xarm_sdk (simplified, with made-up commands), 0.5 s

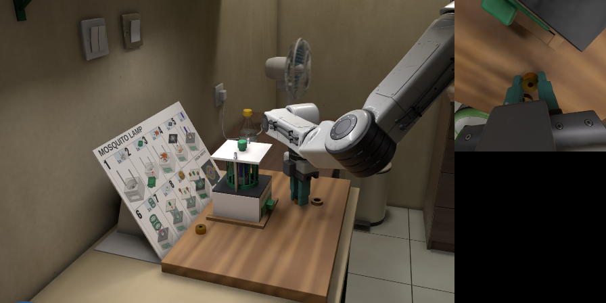R 610 -249 806, 0 0 -100, 37 -93 0, 25. Base. Camera 857 765 1359, -5 -93 -37, -100 6 -3
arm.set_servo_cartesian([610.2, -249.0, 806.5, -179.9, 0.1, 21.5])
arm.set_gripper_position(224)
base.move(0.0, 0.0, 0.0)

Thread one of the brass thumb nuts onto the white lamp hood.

arm.set_servo_cartesian([624.1, -256.7, 885.3, -180.1, 0.0, 28.1])
arm.set_gripper_position(134)
base.move(0.0, -0.1, 0.0)
